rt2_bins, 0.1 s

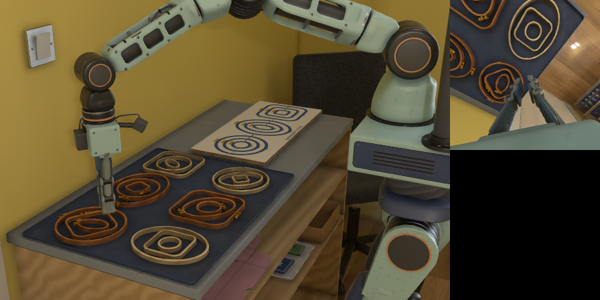R 548 382 110, -1 0 -100, -76 65 0, 15. Base. Camera -181 1297 693, 41 -83 -38, -90 -44 0

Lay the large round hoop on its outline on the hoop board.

0 133 128 118 128 128 131 228 128 128 128
